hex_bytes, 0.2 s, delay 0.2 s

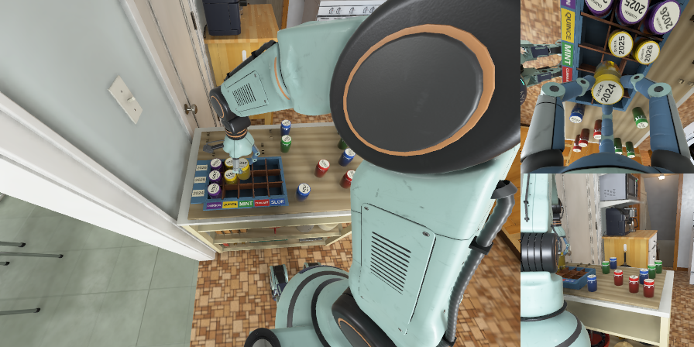R -64 497 351, 1 100 1, 20 -1 98, 41, tips 0 -28 146, 25 15 146, -24 14 146. Base. Head -4 58. Camera 684, 0 85 53, 100 0 0

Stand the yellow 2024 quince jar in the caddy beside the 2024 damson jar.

8A17158D9807805800D0C800800800800800800800800800800800800800800
